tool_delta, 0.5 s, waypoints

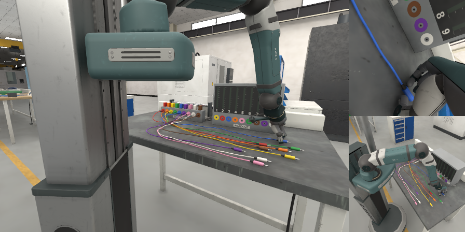R 486 262 689, 28 94 -21, 59 0 81, 11, tips 17 28 107, 17 65 107, 7 43 73. Base. Camera 260, 0 20 98, 100 0 0

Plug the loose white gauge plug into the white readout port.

R492497475500500500501t500500500i500501501m500500501
